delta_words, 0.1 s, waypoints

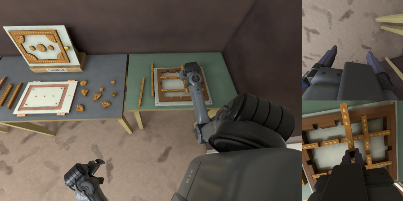R 248 739 546, 8 93 35, 99 -10 3, 17. L -320 811 -59, 0 100 0, 54 0 84, 94. Base. Head -58 64. Camera 1637, 0 90 44, 100 0 0

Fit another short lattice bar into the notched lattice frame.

R left 26 down 12 near 10 ccw 1 tipleft 1 close 17 L right 1 up 1 B500500500 E503500
